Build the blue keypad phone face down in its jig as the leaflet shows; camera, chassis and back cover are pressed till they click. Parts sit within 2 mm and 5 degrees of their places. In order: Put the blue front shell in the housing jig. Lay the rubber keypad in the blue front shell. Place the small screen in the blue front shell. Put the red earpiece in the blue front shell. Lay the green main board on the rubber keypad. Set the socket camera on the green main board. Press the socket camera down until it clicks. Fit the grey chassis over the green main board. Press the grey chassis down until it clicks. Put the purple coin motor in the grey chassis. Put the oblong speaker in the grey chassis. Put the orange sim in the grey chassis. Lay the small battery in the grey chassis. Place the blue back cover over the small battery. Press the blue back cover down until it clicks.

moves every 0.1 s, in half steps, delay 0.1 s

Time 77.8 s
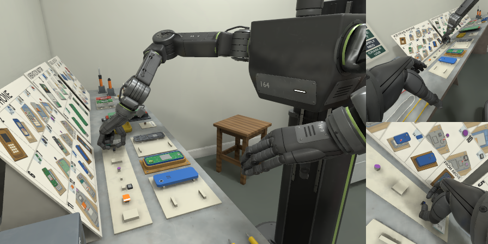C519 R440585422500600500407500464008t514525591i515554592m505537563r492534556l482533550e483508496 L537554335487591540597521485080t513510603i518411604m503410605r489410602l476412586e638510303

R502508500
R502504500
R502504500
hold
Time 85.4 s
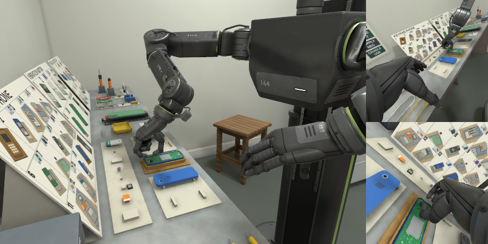C519 R473580398500600500406500465007t515526590i515554591m506537562r492534555l482533550e477507475 L537554335487591540597521485080t513510603i518411604m503410605r489410602l476412586e638509303

hold
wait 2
Rt503501501i499503502m500500501
Rt520511502i499515508m499499513r500500504l500500501
Rt535526495i500542505m498524538r498508529l500499511
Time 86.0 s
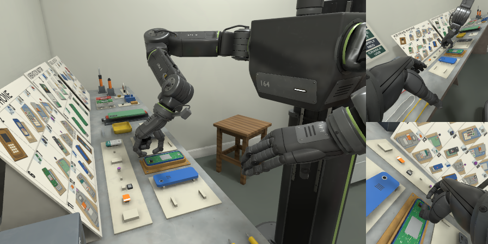C519 R473579398500600500406500465007t515526591i515554592m506537562r492534555l482533550e477507475 L537554335487591540597521485080t513510603i518411604m503410605r489410602l476412586e638510303

Rt536540484i505556493m498568537r495543545l493517533
Rt520546474i506548483m499586512r493579527l485552532
Rt500540473i508526484m500566489r494575502l484565513
Rt489525482i505509492r499549482l487552492
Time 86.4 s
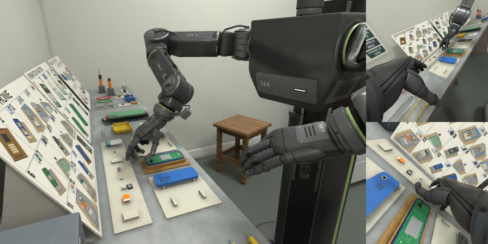C519 R473579398500600500406500465027t558562579i517610591m503595606r486572602l477548583e477507475 L537554335487591540597521485080t513510603i518411604m503410605r489410602l476412586e638510303

Rt490510493i502499502m500507495r501514491l496519491
Rt496496504i495481516m500484509r501498501l498505495
Rt496482511i492453524m500443513r502461516l502484508
Rt488470511i494433518m501419486r505427498l510451505
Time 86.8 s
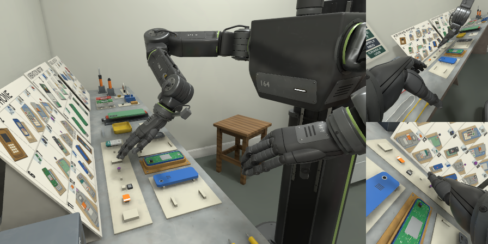C519 R473579398500600500406500465019t548586563i521614588m503621594r486616588l465597578e477507475 L537554335487591540597521485080t513510603i518411604m503410605r489410602l476412586e638510303

Rt477462504i497442506m502434464r506426468l515439485
Rt475467496m502468463r504455458l512454465
Rt483478496i500489498l509482471
Rt491491498i500498499m500498494l503497487
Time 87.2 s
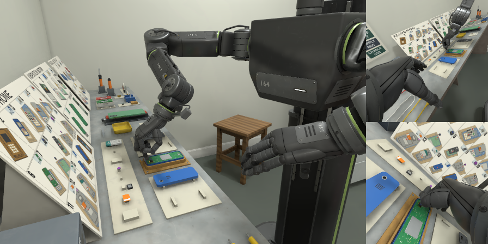C519 R473579398500600500406500465000t528548572i514545606m505538571r491535568l478535566e477507475 L537554335487591540597521485080t513510603i518411604m503410605r489410602l476412586e638510303

Rt498498499i500499500m500500496r500500495l501500495
R500500502498498502500t498498498i501496499r500501496
R502498502495494505500i500498500
R504498503490486508500i500497499m500500499r500500499l500500499
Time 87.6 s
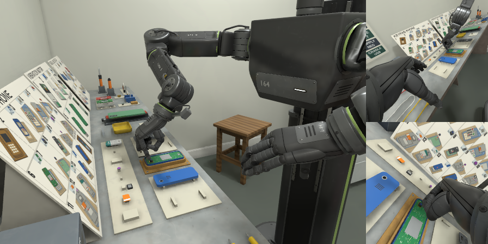C519 R473579398500600500406500465000t519539569i514543605m505537563r492534557l481532551e477507475 L537554335487591540597521485080t513510603i518411604m503410605r489410602l476412586e638510303

R503498505487478514500
R505498505483470517500
R505496507480466519500
R505496505478462520500
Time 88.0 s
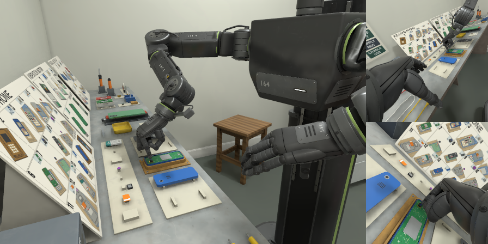C519 R473579398494600494411492456000t518537567i515539604m505537563r492534556l481533550e478508480 L537554335487591540597521485080t513510603i518411604m503410605r489410602l476412586e638510303

R505496505478460522500e516514558
R505498505478462520500
R505498507480466519500
R505500505485474514500
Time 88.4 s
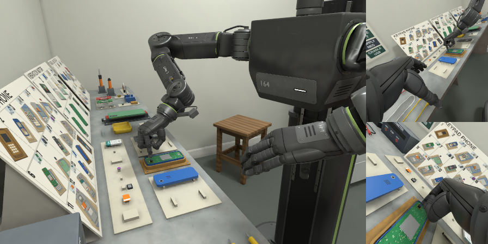C519 R473579398485597480423476440000t518537567i515539604m505537562r492534556l481532550e480511488 L537554335487591540597521485080t513510603i518411604m503410605r489410602l476412586e638510303

R503506505
R502510502
R500512502498498502500
R500510500
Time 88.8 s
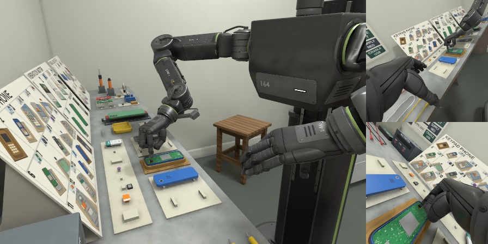C519 R474579399482595473432468434000t518537567i515539604m505537562r492534556l481532550e482513493 L537554335487591540597521485080t513510603i518411604m503410605r489410602l476412586e638510303

R502510502
R502510502
R502510502
R502510500i500502501
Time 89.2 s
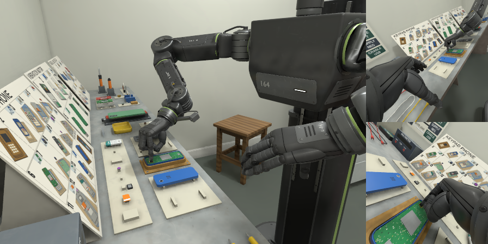C519 R473581399482594472433467434000t518537567i515539604m505537562r492534556l481532550e482514493 L537554335487591540597521485080t513510603i518411604m503410605r489410602l476412586e638510303

R502512500
R500514502
hold
R500510502
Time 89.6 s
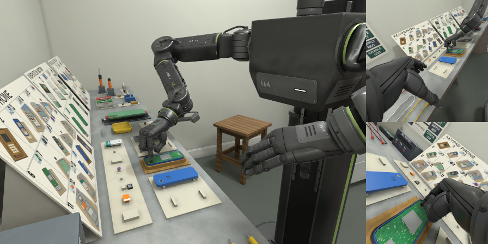C519 R474581399482594472433467434000t518537567i515540605m505537562r492534556l481532550e482515493 L537554335487591540597521485080t513510603i518411604m503410605r489410602l476412586e637510303

R500502502
R500496502
R500486502
R502476502i499501500
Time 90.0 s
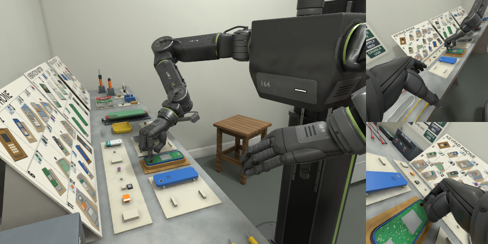C519 R473581399482594472433467434000t518537567i515540605m505537562r492534556l481532550e482515493 L537554335487591540597521485080t513510603i518411604m503410605r489410602l476412586e637510303

R502468500e499476504
R504466501i499500500
R502470502i500499500
R502478502
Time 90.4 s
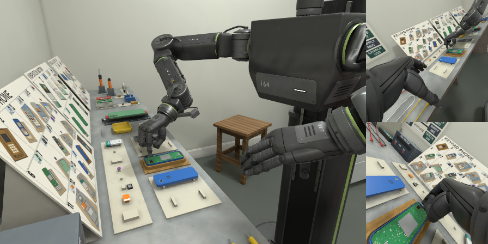C519 R473577399482594472433467434000t518537567i514541605m505537562r492534556l481532550e482512494 L537554335487591540597521485080t513510603i518411604m503410605r489410602l476412586e638510303

hold
hold
hold
hold
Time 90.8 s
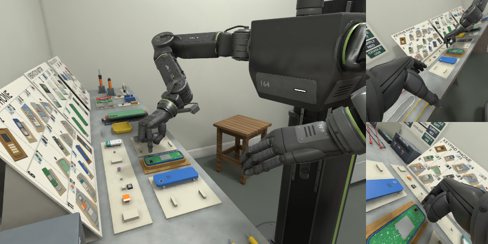C519 R474575399482594472432468434000t518537567i514540605m505537562r492534556l481532550e482510495 L537554335487591540597521485080t513510603i518411604m503410605r489410602l476412586e638510303

Ri500501500
Rt500500506i499508502m500500503
Rt498493524i500524504m499504519
Rt496473536i502537503m499520535
Rt496458529i504541498m500546537l501500500
Rt497463514i503526497m501545523
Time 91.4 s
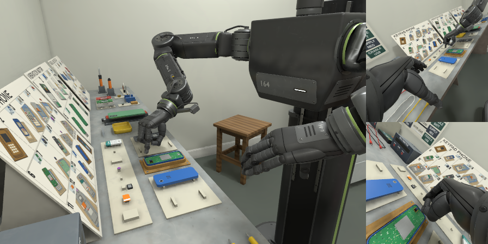C519 R474575399482594472432467434006t516531590i514560608m504540582r492534556l481532550e482510495 L537554335487591540597521485080t513510603i518411604m503410605r489410602l476412586e638510303

Rt499476501i504516496m501534507
Rt499488498m501515500
hold
hold
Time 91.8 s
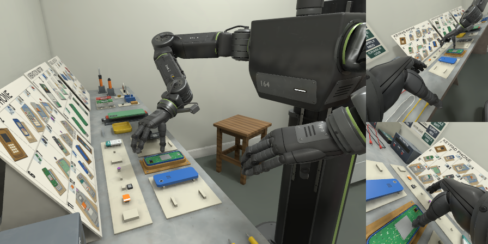C519 R474575399482594472432467434081t513492604i519585606m505587605r492534556l482532550e482510495 L537554335487591540597521485080t513510603i518411604m503410605r489410602l476412586e638510303

R497492516504490501500t500503501i501501500m500498501
R494486533506478501500t500511501i500495500m500492500
R489484559512462500500t500515501i500490500m500488500e545484587
R488490579514450499500t500511500i500490499m500489499e559490600 Le496500499
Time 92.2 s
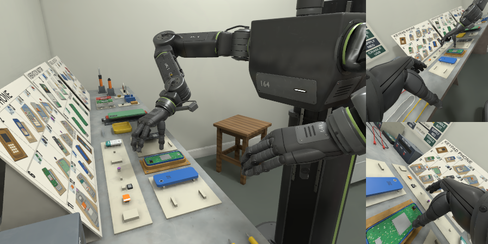C519 R473574401483595473437469429074t512497605i520582606m505584605r492534556l482532550e484509497 L537554335487591540597521485080t513510603i518411604m503410605r489410602l476412586e638510303

R486494589516442499500t500504500i500500499m500498500e564488597 Le496500499
R486496589516440499500t501518499i500492500m500491500r500500498l500500498e556466571
R485494583514444500500t500504500i500497500m500498500r500500499l500501500e545462553
R483494574512450500500t500498500i500498500m500498500r499500500e537474541
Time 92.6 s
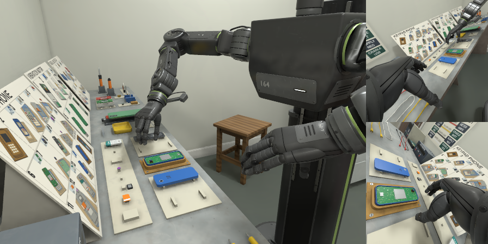C519 R471573415492598480462478410050t513511605i520573605m505574605r492534555l482533549e493507512 L537554335487591540597521485080t513510603i518411604m503410605r489410602l476412586e638510303

R484494568510454500500r500500501l500500501e534498537
R486496569512454500500e531520534
R488496579514444499500e529530534
R488500591516436499500e522528524
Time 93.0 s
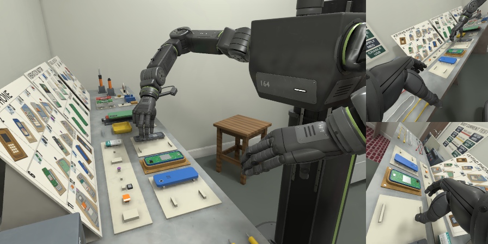C519 R468573427495599485486484402056t512505605i520574605m505574605r492534555l482533550e499505519 L537554335487591540597521485080t513510603i518411604m503410605r489410602l476412586e638510303

R489510594517434497500e512522514
R490522588516438499500e502516502 Le500502500
R493528572514448499500e491510494
R494528558513458498500e488504490
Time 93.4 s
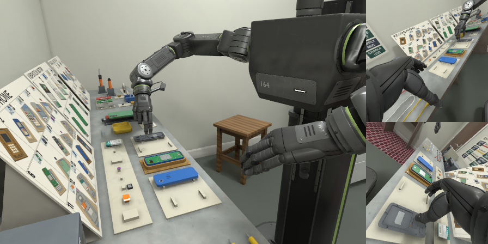C519 R466575441499600493519493402057t512505605i520574605m505574605r492534555l482533550e502509522 L537554335487591540597521485080t513510603i518411604m503410605r489410602l476412586e638510303

R497522540509472497500e488502490
R497514526506482499500e489500492
Re493500495
R501502506
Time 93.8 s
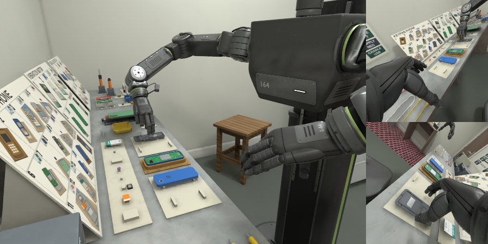C519 R466579448501600497534497406057t512505605i520574605m505574605r492534555l482533550e501510521 L537554335487591540597521485080t513510603i518411604m503410605r489410602l476412586e638510303

hold
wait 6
R502508500
R502518500502500500500
R502526500
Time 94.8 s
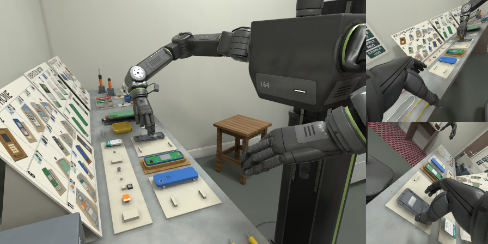C519 R465579448501600498535498407057t512505605i520574605m505574605r492534555l482533550e501510521 L537554335487591540597521485080t513510603i518411604m503410605r489410602l476412586e638510303

R502528500
R502522500
R502514502
R502508500
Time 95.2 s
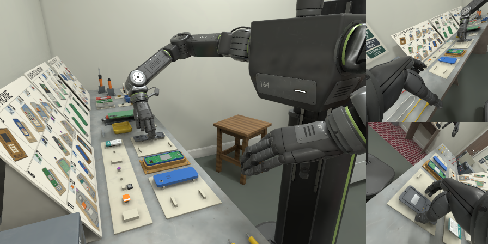C519 R466583448501600499535499406057t512505605i520574605m505574605r492534555l482533550e500510519 L537554335487591540597521485080t513510603i518411604m503410605r489410602l476412586e638510303

R502504500
R502504500
hold
hold
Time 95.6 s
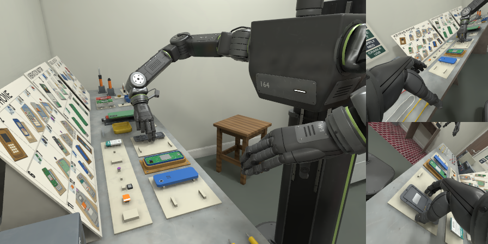C519 R466585448501600499535499406057t512505605i520574605m505574605r492534555l482533550e499511519 L537554335487591540597521485080t513510603i518411604m503410605r489410602l476412586e638510303

hold
hold
Rt500504500i500495500m500495500
hold
Rt500504500i500495500m500495500
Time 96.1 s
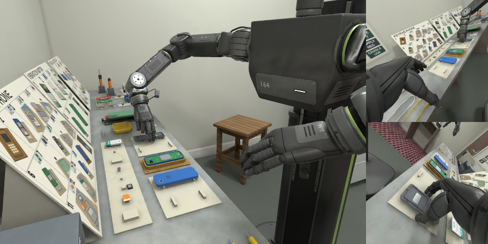C519 R466585448501600499535499406053t513507605i520572605m505572605r492534555l482533550e499511519 L537554335487591540597521485080t513510603i518411604m503410605r489410602l476412586e638510303

Rt500504500i500495500m500495500
Rt500504500i500495500m500495500
Rt500499500i500495500m500495500
Rt500502500i500499500m500499500
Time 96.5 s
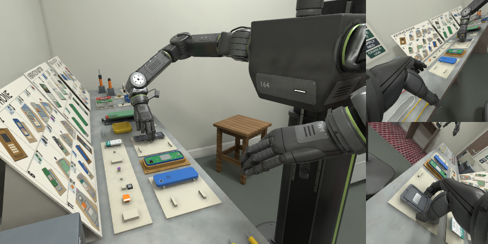C519 R466585448501600499535499406045t513509605i520567605m505567605r492534555l482533550e499511519 L537554335487591540597521485080t513510603i518411604m503410605r489410602l476412586e638510303

Rt501508499i500498499m500499499r500500498l501500498
R502496500t501510499
R502492500m500497499r500500497
R502484500i500495500m500495499l500500498
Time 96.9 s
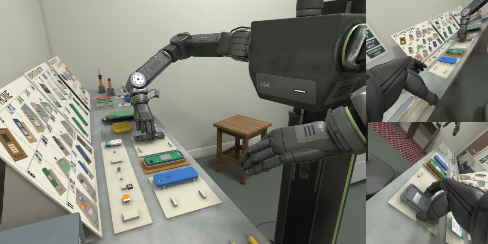C519 R466585448501600499535499406045t513510604i520567605m505568605r492534554l482533549e499511519 L537554335487591540597521485080t513510603i518411604m503410605r489410602l476412586e638510303

R502474500r500500498
R505464493t500507500m500495500r500500498l500500498
R510456475r500500498l500500498
R521456453
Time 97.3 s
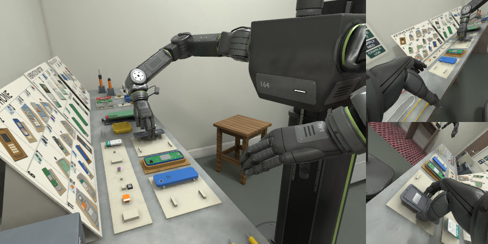C519 R466581448501600499535499406044t513509605i520566605m506566605r492533551l482533547e500510520 L537554335487591540597521485080t513510603i518411604m503410605r489410602l476412586e638510303

R529462428
R537474407t500509499i499497500m500497499r500501499l500501499
R544486392
R547494384
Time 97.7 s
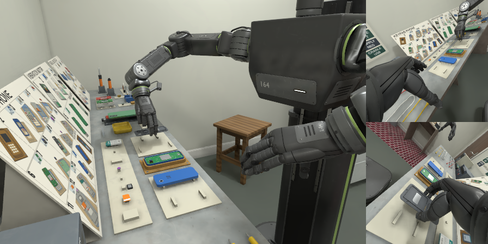C519 R470575436501600499535499406044t513510605i520567605m506567605r492534550l482533545e497509517 L537554335487591540597521485080t513510603i518411604m503410605r489410602l476412586e638510303

R550496381r499501499l500501499
R549504385
R546514392e448486416
R539522407e454490415
